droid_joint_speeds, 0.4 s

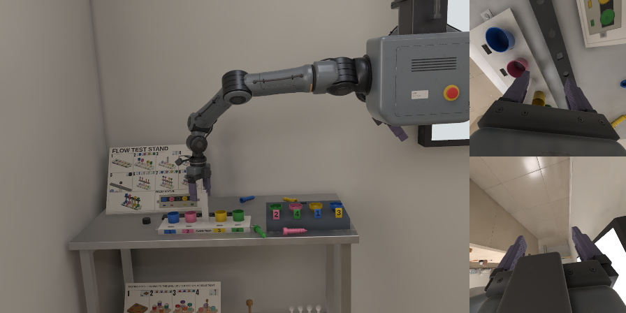R joints 127 -20 -108 117 -72 46 135, 214 -22 310, -11 -57 -81, 98 -18 0, 94. L joints 61 90 -95 66 -58 13 -58, 264 746 104, 0 0 -100, 79 -61 0, 70. Torso joints 562. Camera -1440 618 606, 98 -1 -20, -2 -100 -5

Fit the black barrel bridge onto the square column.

[0.00, 0.00, 0.00, 0.00, 0.00, 0.00, 0.00, 0.00, -0.11, -0.28, 0.01, -0.37, 0.06, 0.09, 0.68, 0.26, 0.000]
